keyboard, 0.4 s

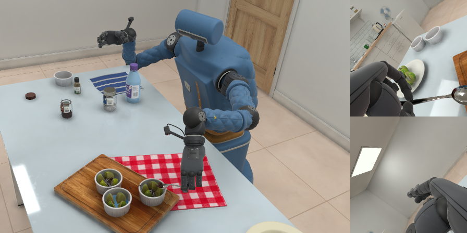R -220 676 1620, 26 -15 -95, -97 -7 -25, 96, tips 17 -13 122, 29 106 123, 6 107 125, -18 107 121. L 117 813 828, 13 98 -17, 10 16 98, 0, tips 17 -35 108, 24 -52 109, 6 -45 65, -13 -42 58. Camera 947, 5 55 83, 100 -9 0

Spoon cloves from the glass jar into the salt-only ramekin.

L> a16 r22 w6 k11 e3 l12
